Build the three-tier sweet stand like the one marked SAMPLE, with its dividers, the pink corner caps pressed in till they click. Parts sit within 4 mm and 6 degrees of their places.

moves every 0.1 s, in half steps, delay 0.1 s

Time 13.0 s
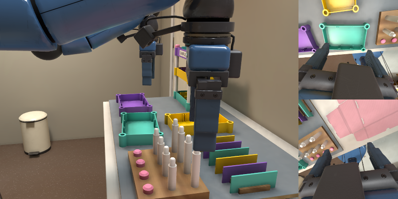C517 R521543339500600500490500400094e444499324 L501550458500600500490500401094e429515432

hold
B501501504
B504503514
B509505528
B513508541
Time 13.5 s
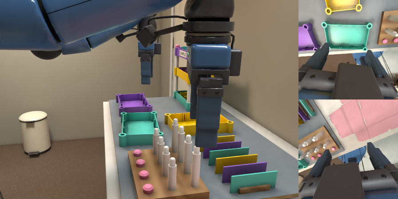C517 R525542349501600500496500400094e448499328 L497549466500600500496500400094e428515435

B516510552
B519512560
B521514567
L499500502 B522515572
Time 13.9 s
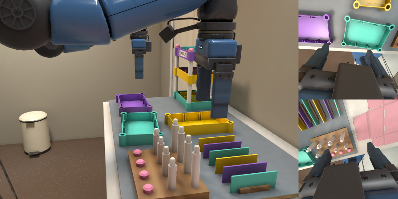C517 R534543379500600500513500401094e462499347 L488550490500600500512500401094e424515449

R497498500 B521515574
B521515572
B520514568
B518512561
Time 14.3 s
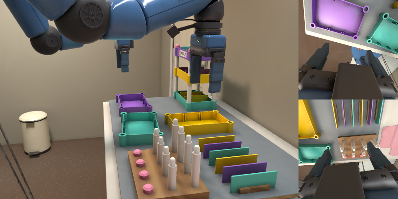C517 R537543426500600500536499407094e474499374 L465550523500600500536500407094e414515465

B516510552
B513508541
B509505529
B504503516
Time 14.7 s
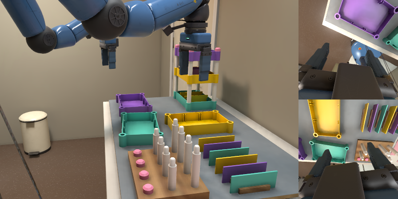C517 R535543447500600499546499411094e478499391 L453550535500600499546500411094e407515474

hold
hold
hold
hold
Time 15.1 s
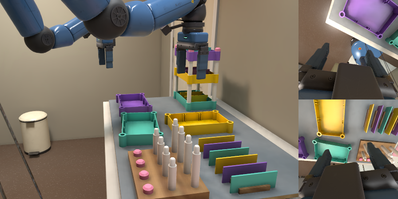C517 R534543447501600500547500412094e478499392 L451549535500600500547500411094e406515474

hold
hold
hold
hold
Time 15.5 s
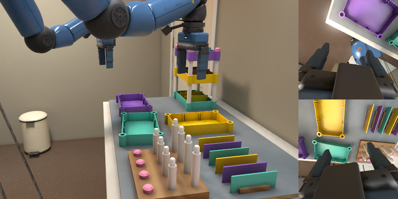C517 R534543448500600500547500412094e478499392 L451550535500600500547500411094e406515474

hold
R511518487501504497460
R523542475503508494460
R533564462505512488460
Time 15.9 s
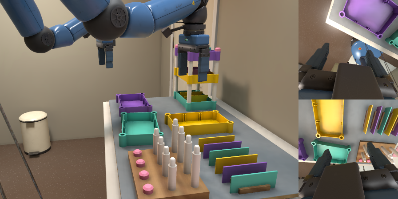C517 R537549444504600501543499410094e478501390 L451550535500600500547500411094e406515474

R543580454505518485500
R547586449506522483460
R545586450508524479460
R543586451507522480460
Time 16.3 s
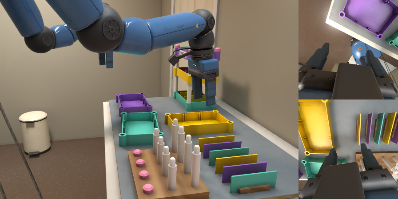C517 R546565435516599504530499405048e475507382 L451550535500600500547500411094e406515474

R539584456506518483474
R529570469505512488500
R518550483503508494500
R509524492
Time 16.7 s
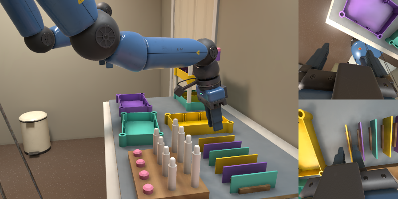C517 R553581428524597505520500402022e475508379 L451550535500600500547500411094e406515474

hold
hold
hold
hold
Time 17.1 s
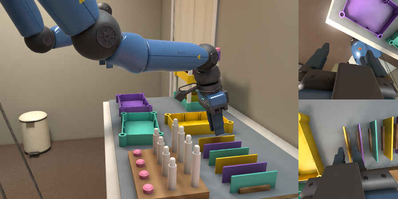C517 R553582427525597505520500402022e475508378 L451550535500600500547500411094e406515474

hold
R501522502499500498500
R499542503
R499542503
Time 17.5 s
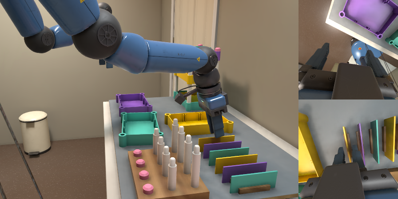C517 R553586428526597505520500402022e476507380 L451550535500600500547500411094e406515474

R501532502
R501518502
hold
hold
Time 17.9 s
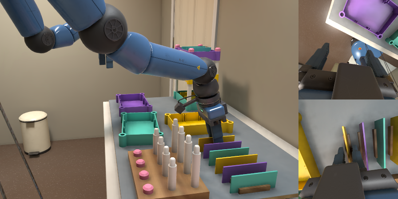C517 R553591428526597505520500402022e478505381 L451550535500600500547500411094e406515474

R498498501500500500478
hold
hold
hold
hold
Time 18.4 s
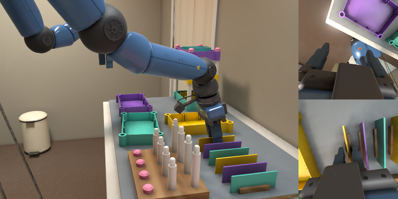C517 R553591428526597505520500402007e478505381 L451550535500600500547500411094e406515474

hold
R499496498
R499480498
R498464501
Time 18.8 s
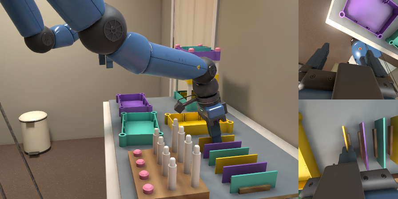C517 R553589428526597505520500402003e477506380 L451550535500600500547500411094e406515474

R487456510
R470454520
R446460534500502500500
R428470547500504500500
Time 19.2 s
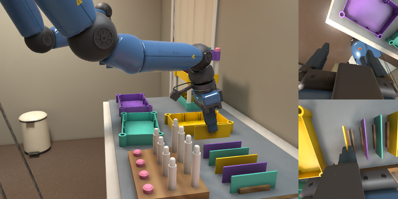C517 R547580432526596505519500402003e471510379 L451550535500600500547500411094e406515474

R420480554500504500500
R418486555500506500500
R417490556501506502500
R417494556501504502500
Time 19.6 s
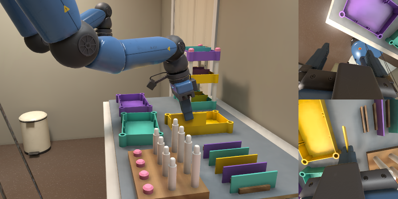C517 R526576446526596504515500401003e462513381 L451550535500600500547500411094e406515474

R417496556500504500500
R417498556500506500500
R415500557501506502500
R417504556501504502500
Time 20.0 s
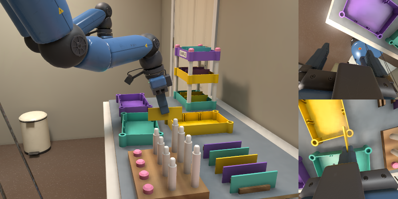C517 R510576457526596503511500401003e455513386 L451550535500600500547500411094e406515474

R418508555500504500500
R424510552
R443512540500502500500
R464514526
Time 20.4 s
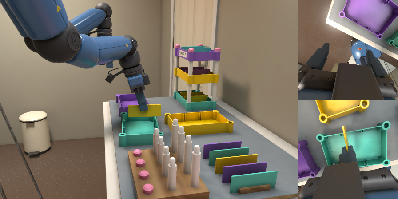C517 R494578468527596502508500400003e451511392 L451550535500600500547500411094e406515474

R482508513501500502500
hold
hold
R501500497
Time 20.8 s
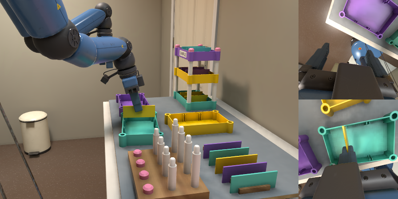C517 R492579469526597503508500400003e450510394 L451550535500600500547500411094e406515474

hold
hold
R501502502
R502504503
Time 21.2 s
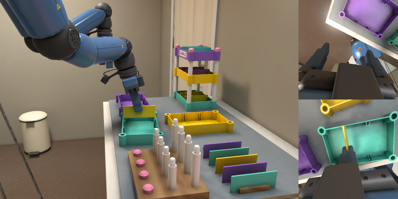C517 R492580469526597502508500400003e450510394 L451550535500600500547500411094e406515474

R501510502
R500514500
hold
hold
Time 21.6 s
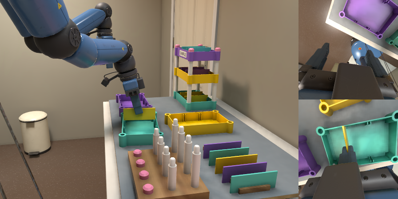C517 R492582470526597502509500400003e451509394 L451550535500600500547500411094e406515474

R500500500
hold
R500502500
R500514500
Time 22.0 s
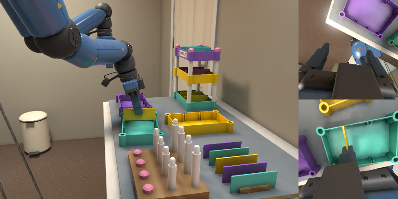C517 R492583470526597503509500400003e451509394 L451550535500600500547500411094e406515474

R500526500
R500528500
R499524498
R499516498
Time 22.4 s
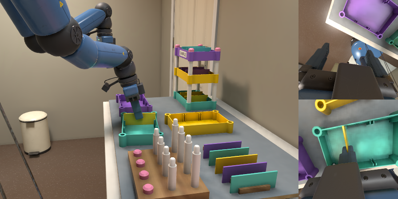C517 R492588470526597502508500400003e451508396 L451550535500600500547500411094e406515474

R500508500
R500504500
R500502500500500500519
hold
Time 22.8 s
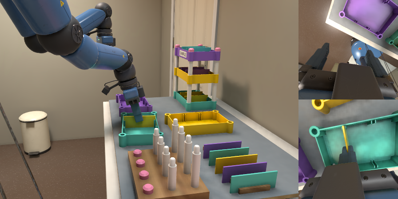C517 R492590470526597502509500400003e451508397 L451550535500600500547500411094e406515474

hold
hold
hold
hold
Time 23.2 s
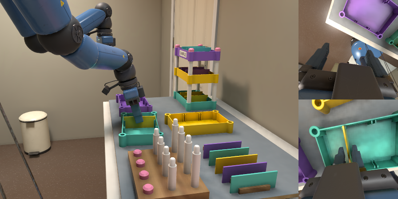C517 R492590470526597502509500400022e451508397 L451550535500600500547500411094e406515474

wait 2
R499478498
R499456498
R502452496
R511460487
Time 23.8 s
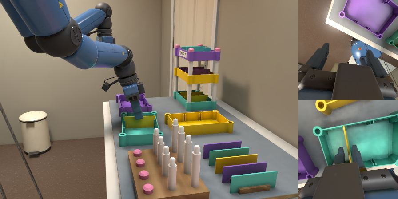C517 R492582469526597503509500400022e451510394 L451550535500600500547500411094e406515474

R533472465
R553486444500498500500
R565494429
R571496424500496500500
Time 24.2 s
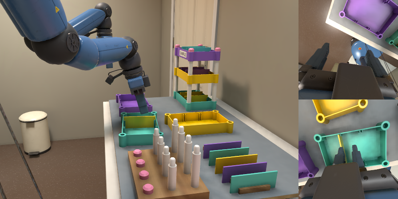C517 R500578461526597503509501400022e452514385 L451550535500600500547500411094e406515474

R573498423
R573500423499496498500
R573500423499496498500
R571500424500496500500
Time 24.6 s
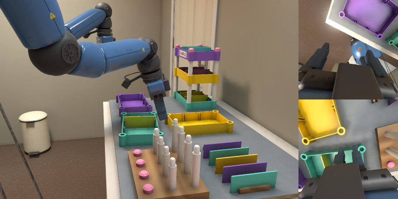C517 R517578443526597504513500401022e455517376 L451550535500600500547500411094e406515474

R570500422500496500500
R573500423499496498500
R573502423499496498500
R573504423500496500500
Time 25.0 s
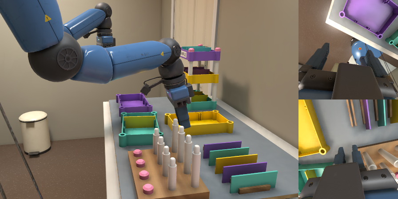C517 R533578426526597505516500401022e459517370 L451550535500600500547500411094e406515474

R573504423
R573504423499498498500
R571506424499496498500
R566508427
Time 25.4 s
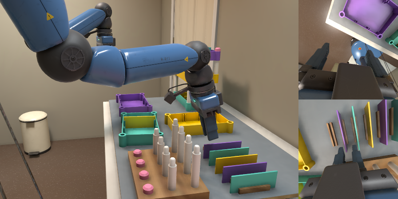C517 R549579409525597505518501402022e466516366 L451550535500600500547500411094e406515474

R551510445
R533512462
R517506481
hold
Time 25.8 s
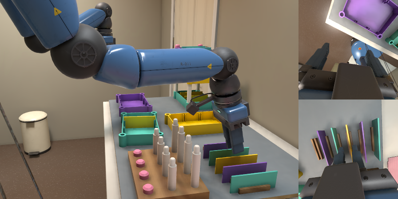C517 R559582398525597505519500402022e471514364 L451550535500600500547500411094e406515474

hold
hold
R500500500
R500512500500498500500
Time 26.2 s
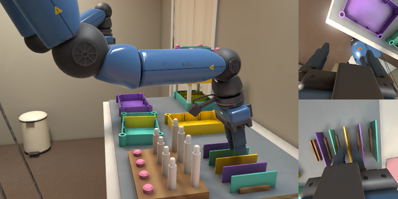C517 R559582398526597505519500402022e471514364 L451550535500600500547500411094e406515474

R501532502
R501542502
R501536502
R498524501
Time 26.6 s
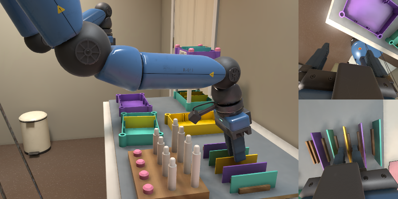C517 R559589398525597505520500402022e473513365 L451550535500600500547500411094e406515474

hold
hold
R499498498500500500478
R500500500
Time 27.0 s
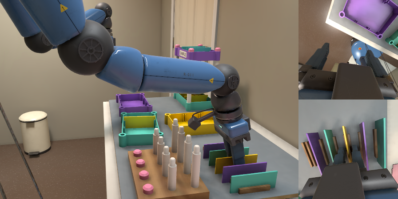C517 R559591399526597505520500402022e473513365 L451550535500600500547500411094e406515474

R500500500
hold
hold
hold
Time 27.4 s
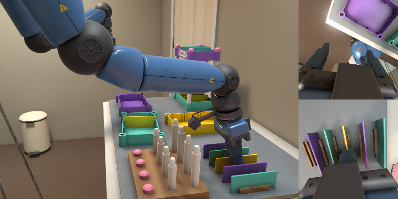C517 R559591399526597505520500402003e473513365 L451550535500600500547500411094e406515474

R500496500
R500480500
R498460501
R496436509
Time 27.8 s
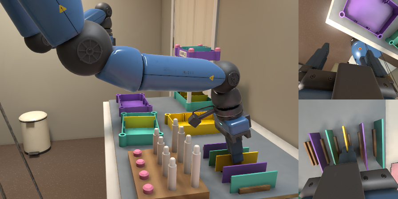C517 R559587399526597505520500402003e472514365 L451550535500600500547500411094e406515474

R494420522
R487422545498502501500
R475436568
R467454582500504500500
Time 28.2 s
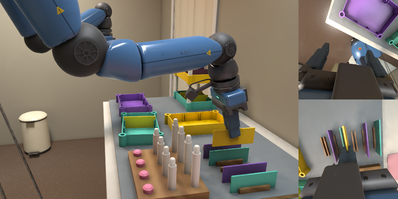C517 R555569410526597504519500402003e470514368 L451550535500600500547500411094e406515474

R459470584
R450484585501504502500
R441494581501504502500
R433500576500504500500
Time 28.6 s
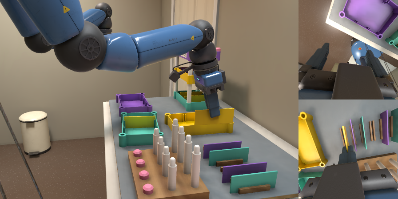C517 R545566427525597504516500401003e467513375 L451550535500600500547500411094e406515474

R430506571
R424510565500504500500
R420514561
R417516553503504501500
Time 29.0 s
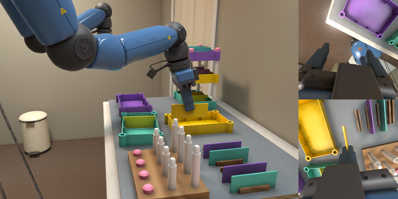C517 R526569443526597503513500401003e461514379 L451550535500600500547500411094e406515474

R413518546503504501500
R410522541500504500500
R408524533
R408526526500502500500
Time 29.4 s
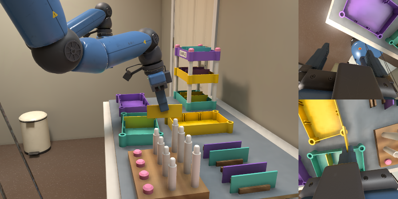C517 R509573451526596502510500401003e453516380 L451550535500600500547500411094e406515474

R413528518501502502500
R433526509501502502500
R457522502
R479512500
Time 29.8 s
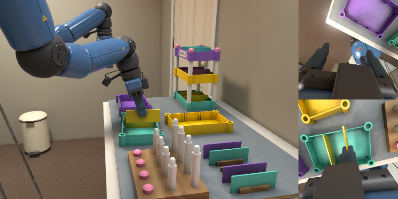C517 R494579453526597502509500400003e447517378 L451550535500600500547500411094e406515474

R496504500
hold
hold
R500510500
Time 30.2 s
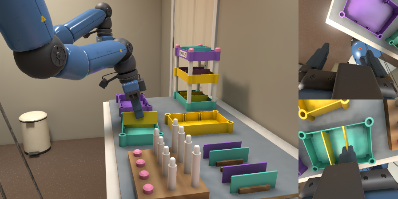C517 R493579453526597503509500400003e447517378 L451550535500600500547500411094e406515474

R500518500
R500512500
hold
hold
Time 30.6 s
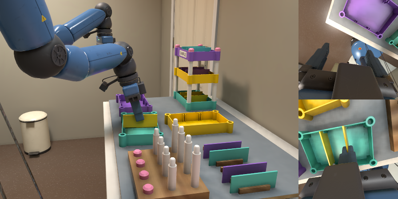C517 R493582453526597503509500400003e447517379 L451550535500600500547500411094e406515474

R500514500
R500528500
R500530500
R500524500
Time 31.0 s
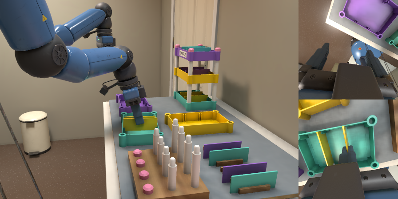C517 R493587453526597502509500400003e447517379 L451550535500600500547500411094e406515474

R500516500
R500508500
R499504498
R499502498500500500519
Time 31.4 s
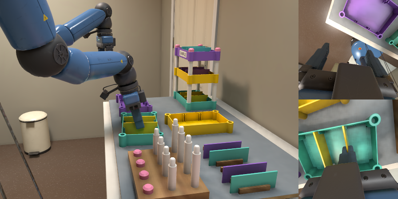C517 R494589453526597503509500400003e448517380 L451550535500600500547500411094e406515474

hold
hold
hold
hold
